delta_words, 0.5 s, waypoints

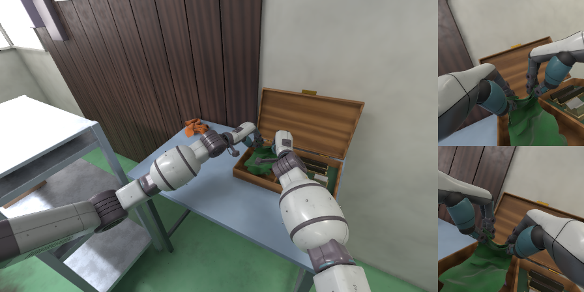R 208 574 710, -1 76 65, 33 -61 72, 0, tips 21 50 154, 31 65 156, 5 62 154. L 140 571 749, 59 76 28, -49 61 -62, 0, tips 21 -45 154, 31 -62 155, 4 -56 153. Base. Camera 1554, -5 61 79, 100 8 0

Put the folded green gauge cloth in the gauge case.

R left 17 down 21 near 22 tipnear 1 tipleft 1 open 1t505538482i497472487m501490495 L left 17 down 22 near 22 tipnear 1 tipleft 1t504462483i497525488m502508495 B500500500
